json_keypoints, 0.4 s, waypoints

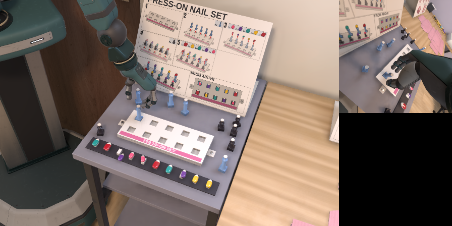R 386 306 76, -18 -19 -96, 70 66 -27, 33, tips 15 23 125, 24 71 125, 6 71 126. Base. Camera 1100 -26 828, -59 37 -72, 51 86 2
{"arm": {"points": [407.6, 329.5, 191.7, 366.9, 288.6, 83.1, 404.3, 323.9, 68.9], "thumb": [15.1, 22.6, 125.0], "index": [24.4, 71.0, 125.5], "middle": [6.1, 71.1, 125.9]}, "base": [0.0, 0.0, 0.000]}

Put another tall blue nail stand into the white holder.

{"arm": {"points": [349.7, 371.0, 195.1, 335.1, 305.7, 92.0, 355.8, 351.5, 73.9], "thumb": [15.2, 22.8, 124.0], "index": [23.4, 70.7, 125.5], "middle": [6.1, 71.0, 124.9]}, "base": [0.4, 0.0, 0.000]}
